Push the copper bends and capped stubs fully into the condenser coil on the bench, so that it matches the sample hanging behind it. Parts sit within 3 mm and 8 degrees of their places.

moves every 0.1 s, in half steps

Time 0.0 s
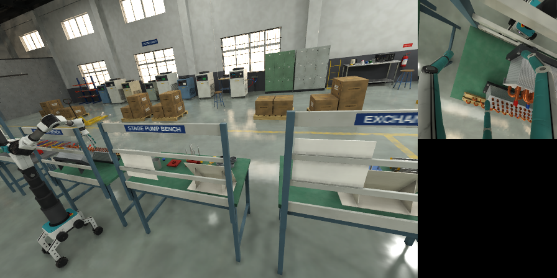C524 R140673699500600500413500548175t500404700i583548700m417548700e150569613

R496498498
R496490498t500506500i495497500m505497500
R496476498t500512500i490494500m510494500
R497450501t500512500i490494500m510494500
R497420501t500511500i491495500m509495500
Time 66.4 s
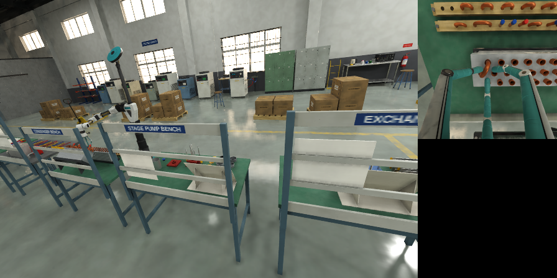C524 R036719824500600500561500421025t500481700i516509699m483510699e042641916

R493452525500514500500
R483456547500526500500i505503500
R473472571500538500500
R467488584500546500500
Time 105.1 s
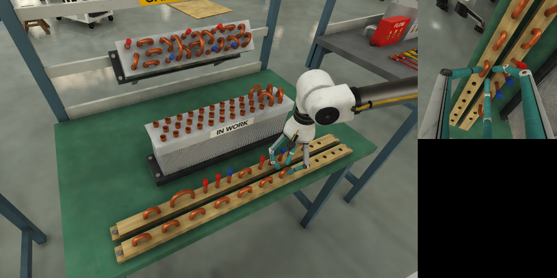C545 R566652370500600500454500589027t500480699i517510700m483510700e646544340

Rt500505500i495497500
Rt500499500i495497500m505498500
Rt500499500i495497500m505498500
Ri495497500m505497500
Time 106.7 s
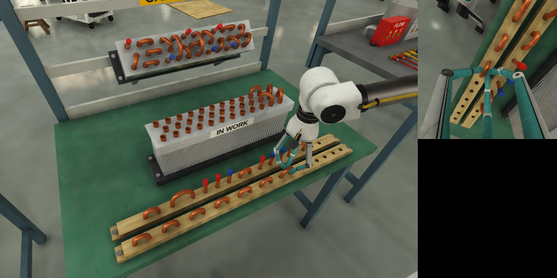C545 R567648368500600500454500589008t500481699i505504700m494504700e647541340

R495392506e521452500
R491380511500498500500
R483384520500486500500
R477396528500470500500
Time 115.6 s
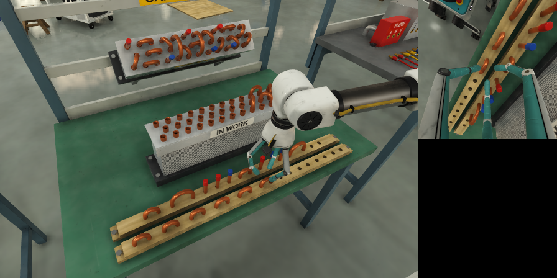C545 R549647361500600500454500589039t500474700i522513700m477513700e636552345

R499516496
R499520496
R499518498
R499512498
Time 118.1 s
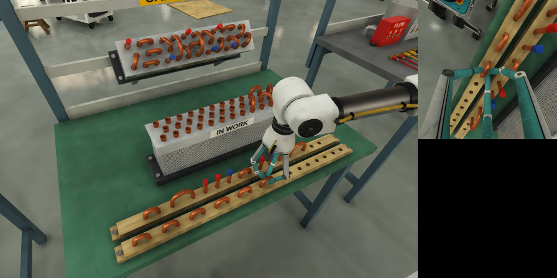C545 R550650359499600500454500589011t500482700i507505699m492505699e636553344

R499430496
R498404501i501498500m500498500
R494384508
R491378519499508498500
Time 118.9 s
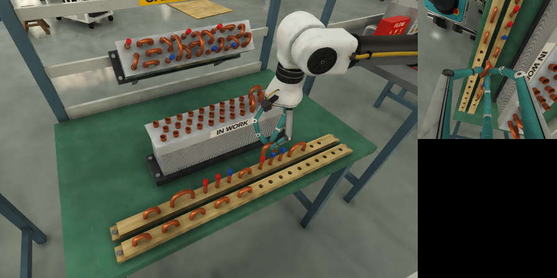C545 R546617367500600500472500596011t500482700i508505699m492505699e636542349

R472410567500550500500
R469414572500550500500
R468420574500550500500
R465432579500550500500
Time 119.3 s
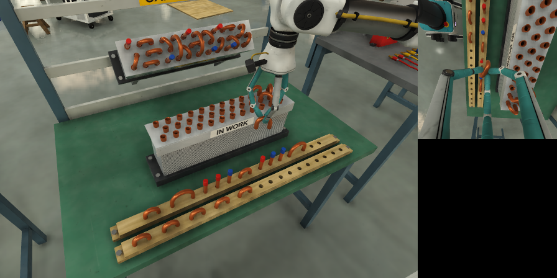C545 R541604379500600500500500600011t500482700i508505699m492505699e630539354

R464444584500548500500
R464460590500548500500
R462472597502548499500
R459482602502550499500e434496530
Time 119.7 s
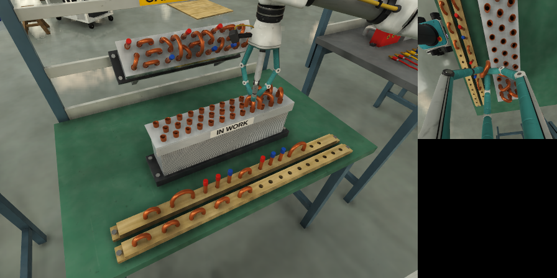C545 R535598395500600499528501596011t500482700i508505699m492505699e620538359

R460490604502550499500
R463504594502544499500
R470526576502536499500
R479542550502524499500
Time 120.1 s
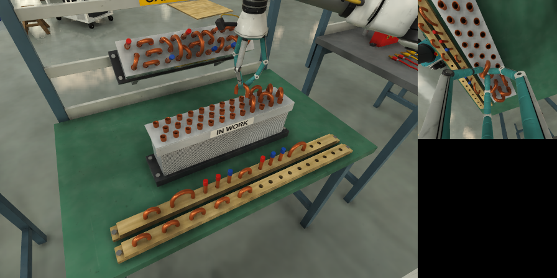C545 R529600410500600499550501586011t500482700i508505699m492505699e608539363

R489544526
R495534510
R498520501502502501500
R499508498
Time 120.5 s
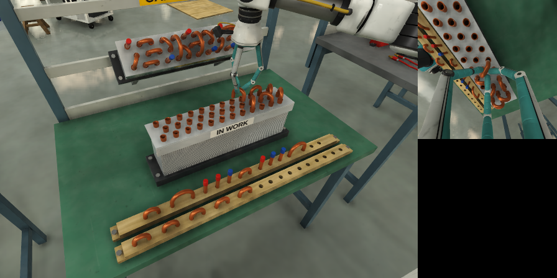C545 R528605413500600500554500584011t500482700i508505699m492505699e605541363

hold
hold
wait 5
R497502497502500499500
R497508497
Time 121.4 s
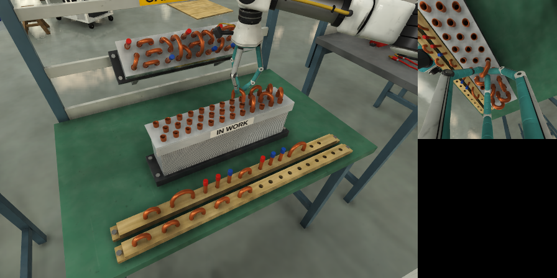C545 R528606413500600500554500584011t500482700i508505699m492505699e606542363

R497512497
R498512499502498499500
R499512498
R499512496
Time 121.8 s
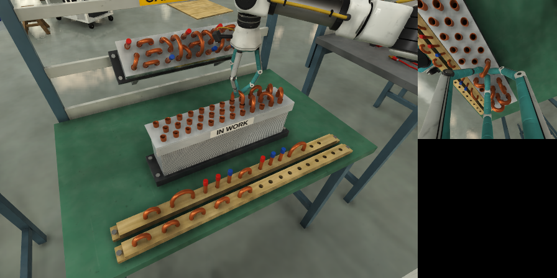C545 R528608413500600501553499585011t500482700i508505699m492505699e605543363

R499512496
R499512496
R499510498
R499506498
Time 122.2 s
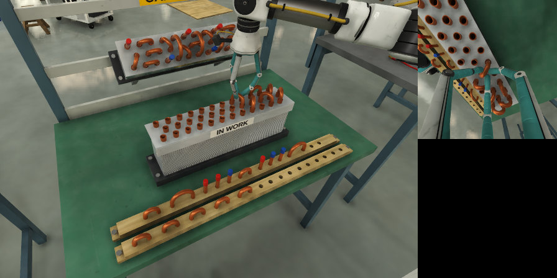C545 R528611413500600501553499585011t500482700i508505699m492505699e605544363

R499502498
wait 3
Rm500499500
Rt500501500i500499500
Rt500499500i501500500m499500500
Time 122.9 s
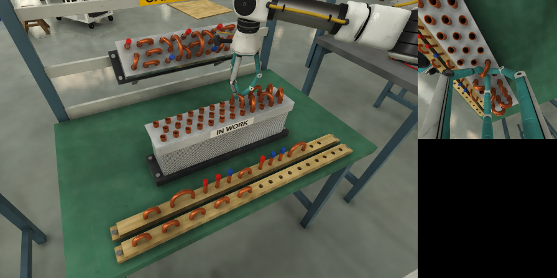C545 R528611413500600501553499585012t500482700i508505699m492505699e605544363

Rt500498500i501501500m499501500
Rt500498500i502501500m498501500
Rt500498500i503502500m497502500
Rt500497500i507504500m493504500
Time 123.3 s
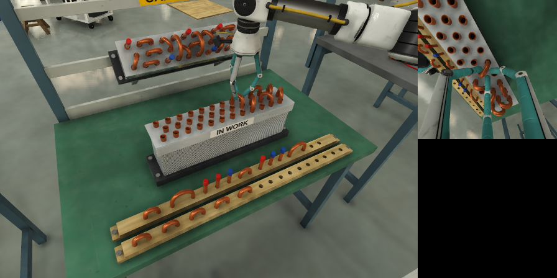C545 R528611413500600501553499585018t500479700i511506699m489506699e605544362

Rt500499500i507504500
Rt500501500
Rt500503500m498501500
R499494496
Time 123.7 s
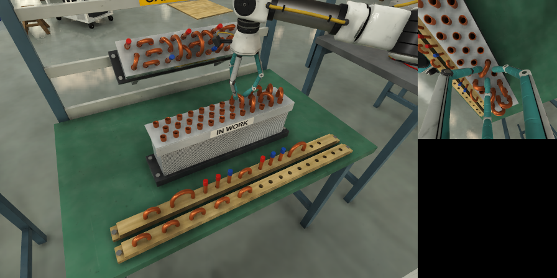C545 R528611413500600501553499585026t500480700i517510699m484510699e605544362

R499482496
R498468494t500498500i502501500m498501500
R500456479500492500500t500494500i505503500m494503500
R502454458499482498500i505503500m495503500
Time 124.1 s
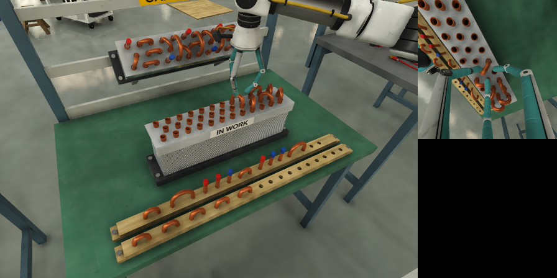C545 R528607412500600501551499586034t500476700i520512699m480512700e606543363

R504466430499468498500e534482496
R505480411500458500500e543492489
R505494398498452501500e546496486
R504502394498450501500
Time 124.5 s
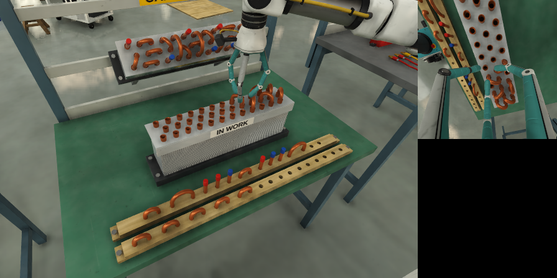C545 R529604398500600502530499595038t500475700i522513699m478513700e612541362

R505510398498448499500
R503518405498448499500
R506530415498448499500
R506542423498448501500
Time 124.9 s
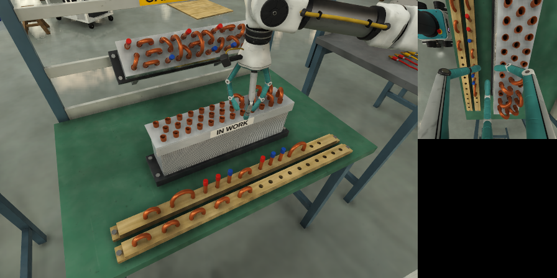C545 R530607383500600501501499600038t500475700i522513699m478513700e617542359

R509556433498450501500
R509568441498450501500
R509580447500450500500
R508588456500450500500
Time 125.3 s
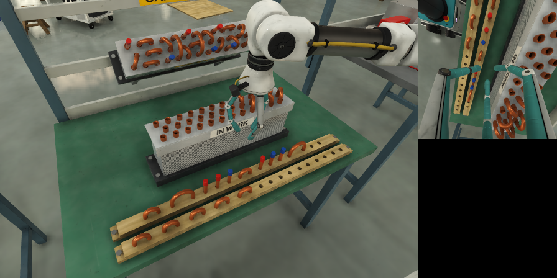C545 R532619374500600500473500596038t500475700i522513699m478513700e621546356

R508596462500456500500e513526481
R506600471500464500500
R503606480500478500500
R500606487500488500500
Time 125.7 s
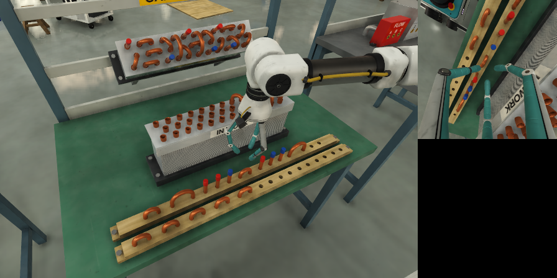C545 R533636369500600500455500589038t500475700i522513699m478513700e622551353

R500590494
R501564496
R501536498
R499516496
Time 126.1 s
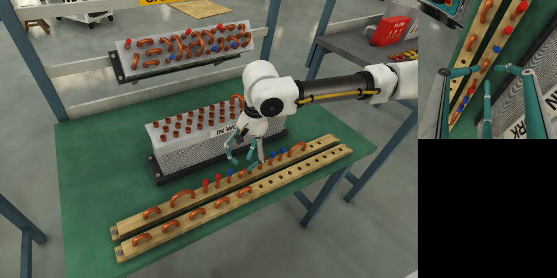C545 R533647369500600500454500589038t500475700i522513699m478513700e621556351

hold
hold
R499498498
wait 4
R499506498
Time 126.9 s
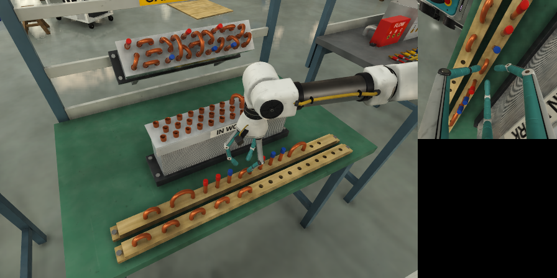C545 R533647369500600500454500589038t500475700i522513699m478513700e621557351

R499514498
R499520498
R499518498
R499512498
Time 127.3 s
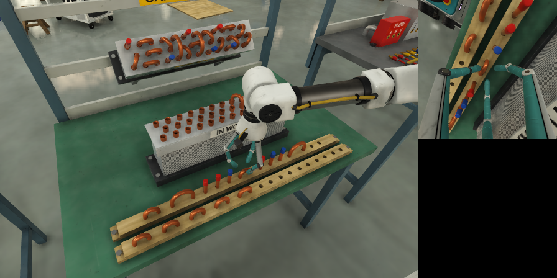C545 R533650369500600500454500589038t500475700i522513699m478513700e620558350

R499508498
hold
hold
hold
Rt500506500i496497500m504497500
